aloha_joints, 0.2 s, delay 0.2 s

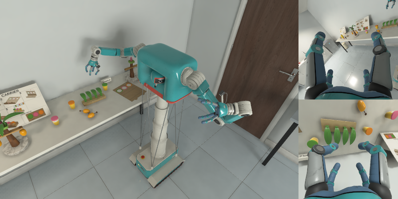R joints -13 63 28 111 62 -93 45, 335 -598 305, 32 -10 -94, 69 -66 31, 65, tips 0 -39 123, 40 0 123, 0 39 123, -40 0 123. L joints -19 35 80 124 -48 95 -110, 188 468 522, 72 -69 -13, -66 -73 21, 126, tips 0 73 123, 73 0 123, 0 -73 123, -73 0 123. Torso joints 625. Base. Camera 857 813 1163, -51 -58 -64, -77 64 2
[-0.332, 0.614, 1.393, 2.168, -0.840, 1.654, -1.928, 1.00, 0.000, 0.073, 0.123, 0.073, 0.000, 0.123, 0.000, -0.073, 0.123, -0.073, 0.000, 0.123, -0.225, 1.094, 0.486, 1.936, 1.079, -1.622, 0.777, 0.52, 0.000, -0.039, 0.123, 0.040, 0.000, 0.123, 0.000, 0.039, 0.123, -0.040, 0.000, 0.123, 0.625, 0.000, 0.000, 0.000]

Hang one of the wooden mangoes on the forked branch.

[-0.332, 0.614, 1.393, 2.167, -0.841, 1.654, -1.928, 1.00, 0.000, 0.073, 0.123, 0.073, 0.000, 0.123, 0.000, -0.073, 0.123, -0.073, 0.000, 0.123, -0.238, 1.065, 0.417, 2.061, 0.934, -1.517, 0.762, 0.52, 0.000, -0.039, 0.123, 0.040, 0.000, 0.123, 0.000, 0.039, 0.123, -0.039, 0.000, 0.123, 0.625, 0.000, 0.000, 0.000]
